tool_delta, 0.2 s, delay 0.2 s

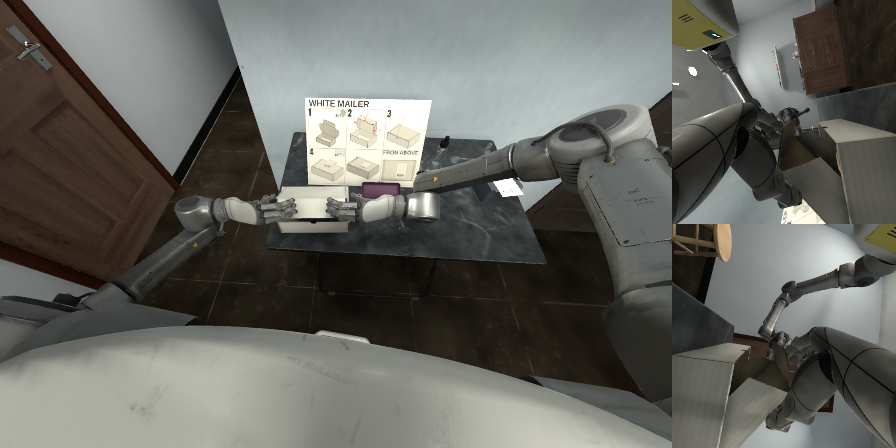R 21 559 423, -72 29 63, -69 -32 -65, 86, tips 10 0 134, 25 104 135, 6 102 135, -11 103 131. L -162 558 418, 70 29 65, -71 32 62, 86, tips 10 0 134, 25 -103 136, 7 -102 135, -11 -103 132. Base. Camera 701, 0 85 53, 100 0 0

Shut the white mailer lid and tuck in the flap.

R501505505498500500498t500501500i500496500m500500500r500500500 L500496504504500501499t500500500i499501501m500500500r500500500 B500500500
